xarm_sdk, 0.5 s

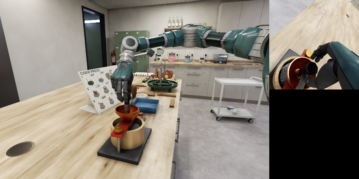R 533 -114 220, -3 -1 -100, -5 100 -1, 47, tips 15 15 125, 24 77 126, 6 77 126, -10 40 64, -22 40 57. Base. Camera 311 424 415, 32 -91 -27, -94 -33 -1
arm.set_servo_cartesian([533.4, -113.8, 219.6, -179.5, -1.6, -177.3])
arm.set_gripper_position(414)
arm.move_thumb(14.7, 15.5, 124.8)
arm.move_index(23.5, 77.2, 125.7)
arm.move_middle(6.4, 77.3, 125.5)
arm.move_ring(-10.2, 40.4, 63.6)
arm.move_little(-22.2, 40.0, 56.6)
base.move(0.0, 0.0, 0.0)

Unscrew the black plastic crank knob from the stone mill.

arm.set_servo_cartesian([532.7, -112.8, 218.1, -179.1, -1.5, -223.7])
arm.set_gripper_position(410)
arm.move_thumb(14.5, 15.7, 125.0)
arm.move_index(23.6, 76.8, 125.6)
arm.move_middle(6.4, 77.2, 125.6)
arm.move_ring(-10.3, 40.1, 65.3)
arm.move_little(-20.9, 39.9, 59.1)
